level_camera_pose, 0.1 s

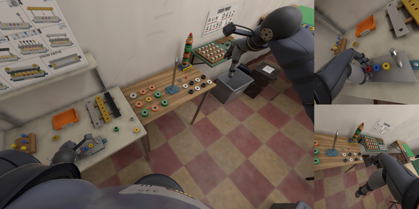R 294 333 432, 0 100 0, 18 0 98, 96, tips 15 -12 123, 21 106 124, 4 106 125, -13 107 122, -28 104 102. L -409 684 179, 0 100 1, 80 0 -60, 20, tips 15 -29 124, 24 -64 125, 6 -64 125, -10 -42 56, -22 -42 51. Base. Camera 1521, 0 82 58, 100 0 0
R573583358500600500518500598096t500500500i500500500m500500500r500500500l500500500 L398671295500600501580500440020t500500500i500500500m500500500r500500500l500500500 B500500500

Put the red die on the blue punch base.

L397668295500600501580500440020
